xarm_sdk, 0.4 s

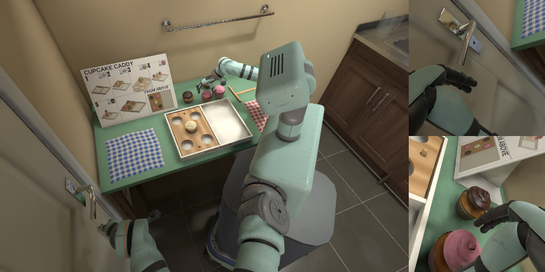R 490 -440 868, 0 0 -100, 96 27 0, 70, tips 13 -2 105, 18 80 106, 3 80 105. L 390 403 1014, 0 0 -100, -100 0 0, 81, tips 13 10 103, 18 -89 104, 3 -90 105. Base. Camera 106 474 1717, 24 -57 -78, -91 -41 2
right.set_servo_cartesian([490.2, -440.1, 867.6, -179.8, 0.0, 105.5])
right.set_gripper_position(734)
right.move_thumb(12.9, -2.2, 104.9)
right.move_index(17.8, 79.9, 105.7)
right.move_middle(3.4, 80.1, 105.4)
left.set_servo_cartesian([389.7, 403.1, 1014.4, 179.9, 0.0, -90.1])
left.set_gripper_position(850)
left.move_thumb(12.7, 10.4, 103.3)
left.move_index(17.8, -89.1, 104.2)
left.move_middle(3.5, -89.6, 105.2)
base.move(0.0, 0.0, 0.0)

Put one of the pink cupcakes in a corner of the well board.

right.set_servo_cartesian([489.8, -440.3, 834.9, -179.9, 0.1, 105.5])
right.set_gripper_position(479)
right.move_thumb(12.9, 8.0, 104.8)
right.move_index(17.8, 73.8, 105.7)
right.move_middle(3.4, 74.0, 105.4)
left.set_servo_cartesian([389.5, 402.9, 1014.6, 179.9, -0.1, -90.1])
base.move(0.1, 0.0, 0.0)
